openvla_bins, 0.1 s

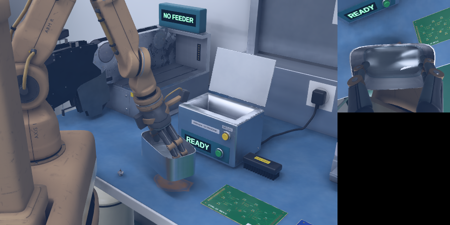R -1 80 937, 30 79 54, 50 35 -79, 101, tips 0 -57 122, 10 58 123, -10 58 123. Camera 1436, 0 -91 -41

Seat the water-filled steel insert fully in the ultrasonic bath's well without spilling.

129 125 129 128 128 128 255 128 128 128 128 128 128 128 128 128
